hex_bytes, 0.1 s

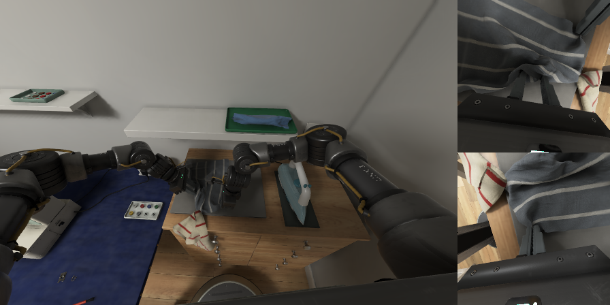R -25 631 313, -27 96 1, 2 0 100, 2. L -165 628 383, 50 87 4, 9 0 -100, 30. Base. Head -5 45. Camera 1524, 0 71 71, 100 0 0

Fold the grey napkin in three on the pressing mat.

800800800800800800F967F68038298098037ECBA6800800800800800
